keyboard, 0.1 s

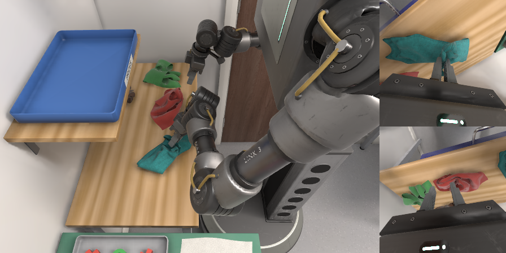R -15 686 786, -30 95 1, -2 0 -100, 36. L -76 737 502, -52 84 -16, -55 -47 -69, 7. Base. Camera 1557, -2 79 61, 100 2 0

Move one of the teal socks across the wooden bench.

L> d3 f6 w5 k1 e1
